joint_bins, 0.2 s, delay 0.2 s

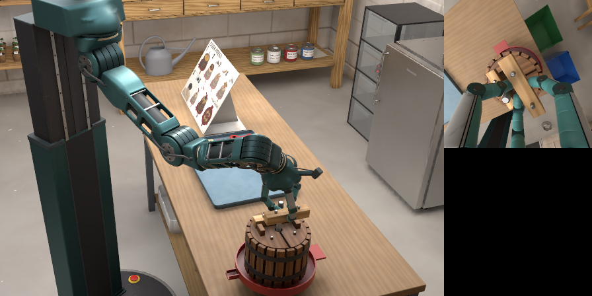R joints 3 57 60 50 -101 108, 671 71 273, 13 14 -98, -9 -98 -15, 26, tips 0 -18 150, 25 14 152, -15 9 150. Torso joints 702. Base. Camera 1214 -940 1143, -51 69 -52, 79 61 2

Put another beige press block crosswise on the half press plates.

128 126 124 128 131 124 19 128 128 128 128 128 128 128 128 128 128 128 128 128
